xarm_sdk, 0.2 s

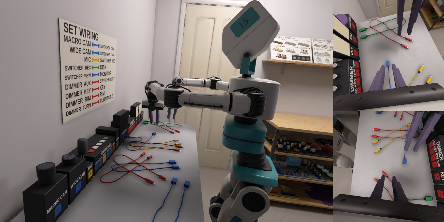R 491 -215 105, -2 37 -93, 100 5 0, 28. L 560 -70 99, 4 -41 -91, -99 -10 1, 28. Base. Camera 146 1069 468, 28 -93 -23, -95 -31 9
right.set_servo_cartesian([491.5, -214.7, 105.3, -179.8, -21.8, 92.9])
right.set_gripper_position(185)
left.set_servo_cartesian([560.1, -69.7, 99.4, 179.6, -24.5, -84.0])
left.set_gripper_position(183)
base.move(0.0, 0.0, 0.0)

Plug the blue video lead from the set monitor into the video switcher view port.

right.set_servo_cartesian([485.3, -207.2, 97.3, -180.0, -21.0, 110.0])
left.set_servo_cartesian([565.8, -90.2, 84.3, 179.8, -25.0, -85.7])
